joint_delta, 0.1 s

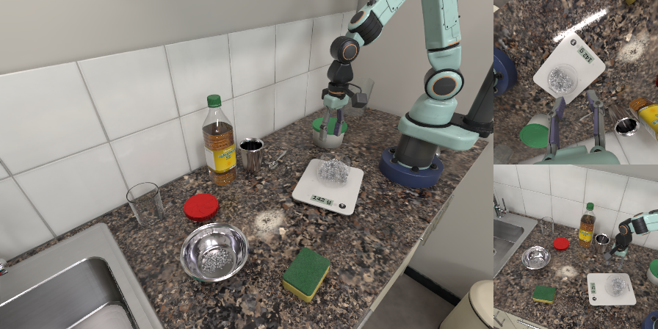R joints 68 18 51 123 19 43 69, 269 -138 1103, 0 0 -100, 98 -19 0, 39. Camera 812 175 1432, -52 -63 -58, -75 66 -4

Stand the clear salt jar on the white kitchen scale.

done
